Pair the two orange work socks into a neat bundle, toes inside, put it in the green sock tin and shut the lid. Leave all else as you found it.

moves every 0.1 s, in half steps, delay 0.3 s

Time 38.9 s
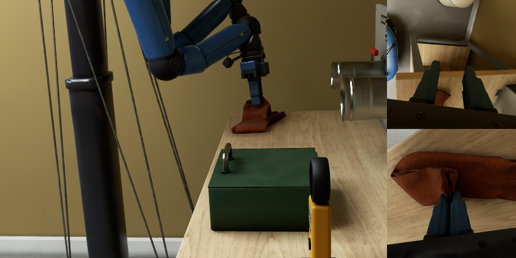C515 R545605680503597475541521589007e482559645 L553579752534594495593465486036e468564730

R504526511489500513500
hold
R496500498500500500500
R496500498
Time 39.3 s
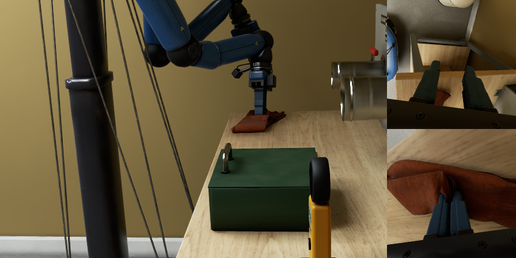C515 R547613685489592462536539584007e492553655 L553579752534594495593465486036e468564730

R499500498500500500519
hold
hold
hold
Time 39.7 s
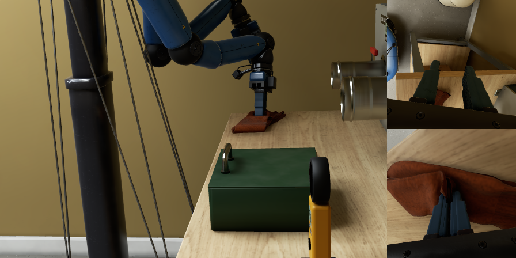C515 R546613685489592462537539584007e492553655 L553579752534594495593465486036e468564730

hold
hold
hold
R503484510507500492500
